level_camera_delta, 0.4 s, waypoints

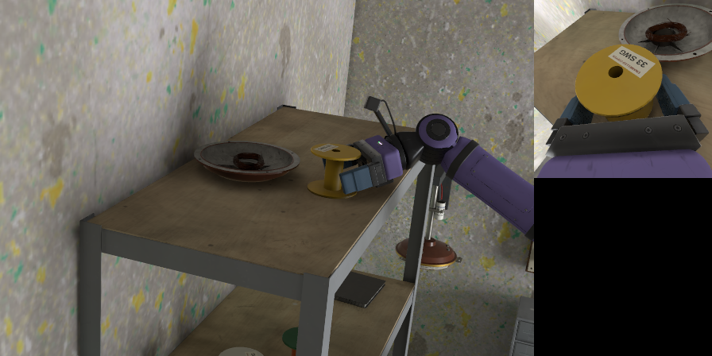R 162 447 1361, -92 33 -22, -24 0 97, 94. Camera 881, 2 32 95, 100 -7 0

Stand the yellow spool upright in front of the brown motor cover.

R516500503500499500499
